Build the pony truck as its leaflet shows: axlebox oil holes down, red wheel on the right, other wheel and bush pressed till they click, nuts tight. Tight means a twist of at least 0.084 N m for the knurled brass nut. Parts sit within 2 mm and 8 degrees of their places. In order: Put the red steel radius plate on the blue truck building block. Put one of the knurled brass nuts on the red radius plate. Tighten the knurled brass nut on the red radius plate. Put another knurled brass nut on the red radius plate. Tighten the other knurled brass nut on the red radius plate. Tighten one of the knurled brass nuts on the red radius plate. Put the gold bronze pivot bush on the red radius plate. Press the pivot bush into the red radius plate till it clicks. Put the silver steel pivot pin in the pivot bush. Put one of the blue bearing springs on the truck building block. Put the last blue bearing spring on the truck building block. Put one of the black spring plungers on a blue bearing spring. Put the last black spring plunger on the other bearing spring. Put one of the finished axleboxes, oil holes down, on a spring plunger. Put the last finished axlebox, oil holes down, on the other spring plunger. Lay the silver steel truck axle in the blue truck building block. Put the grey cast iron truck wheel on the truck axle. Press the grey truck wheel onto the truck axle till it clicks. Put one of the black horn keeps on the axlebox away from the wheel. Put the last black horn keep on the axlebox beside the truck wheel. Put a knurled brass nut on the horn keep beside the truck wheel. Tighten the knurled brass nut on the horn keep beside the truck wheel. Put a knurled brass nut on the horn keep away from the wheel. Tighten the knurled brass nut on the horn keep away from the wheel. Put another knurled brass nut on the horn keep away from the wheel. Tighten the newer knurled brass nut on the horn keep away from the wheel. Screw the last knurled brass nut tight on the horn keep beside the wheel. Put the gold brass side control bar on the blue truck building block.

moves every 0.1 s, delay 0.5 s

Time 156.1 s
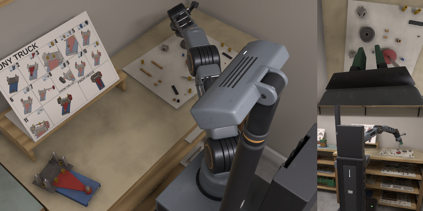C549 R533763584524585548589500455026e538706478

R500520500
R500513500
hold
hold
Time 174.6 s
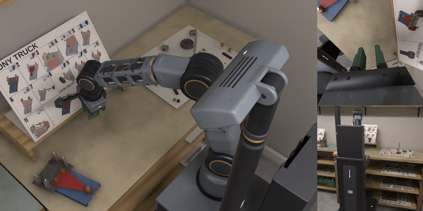C549 R446738452483598511444481580026e528664417

R544500550497512506500
R545502550497511506500
R545503550497511506500
R545503549496511507500
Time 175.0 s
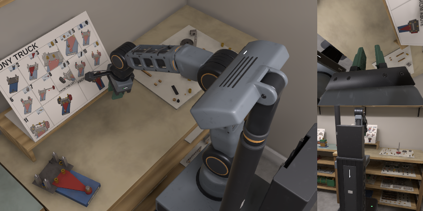C549 R466737472474596511460479589026e540662417

R544504549496511507500
R544505550496511506500
R545506550495511506500
R545507549495511506500
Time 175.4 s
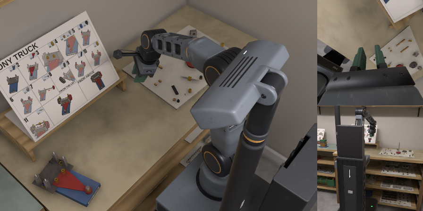C549 R485737493467594511477481596026e545661419

R545508549495511506500
R544509549495511506500
R544511549495510506500
R543512547496508506500
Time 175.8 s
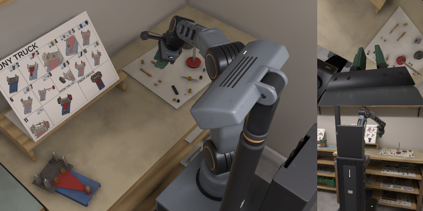C549 R504739513460591511495486599026e546663429

R542513545497507505500
R537515539
R531517533499502501500
R521519524
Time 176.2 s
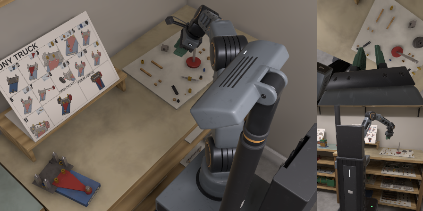C549 R523742533453588511512494599026e550669445

R513522515
R506525507
R502527503
R500528501
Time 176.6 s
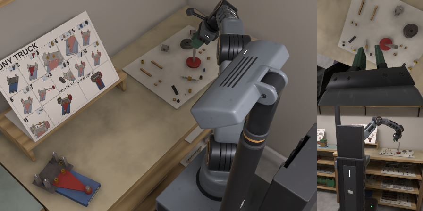C549 R540748550449585511519499598026e557681462

R500527500
R500520500
R500513500
R500506500
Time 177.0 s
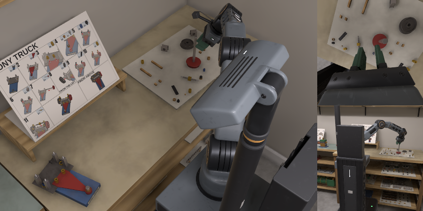C549 R546758556449585511520500598026e560690470

hold
hold
hold
hold
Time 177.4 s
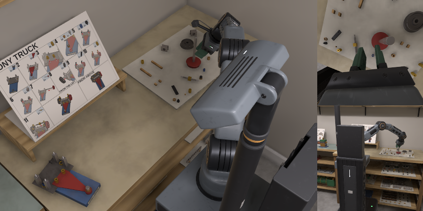C549 R546767556449585511520500598026e561694472

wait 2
R500495500
R500488500
R500478500
R500472500
R500474500
R501483500
